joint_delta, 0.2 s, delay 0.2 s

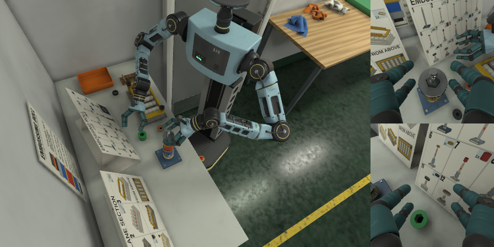R joints 11 48 -41 117 17 -38 122, 517 -137 886, 74 38 -56, 46 -89 0, 70, tips 19 -43 131, 19 43 131, -19 43 131, -19 -43 131. L joints 28 52 -42 129 48 -51 103, 481 72 999, 56 -59 -58, -72 -69 0, 61, tips 19 39 131, 19 -39 131, -19 -39 131, -19 38 131. Torso joints 731. Base. Camera 872 421 1893, -46 -31 -83, -64 76 7

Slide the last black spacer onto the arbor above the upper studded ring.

R500500500500500500500501t500500500i500500500m500500500r500500500 L528618569533655518467501t500500500m500500500r500500500 B500500500
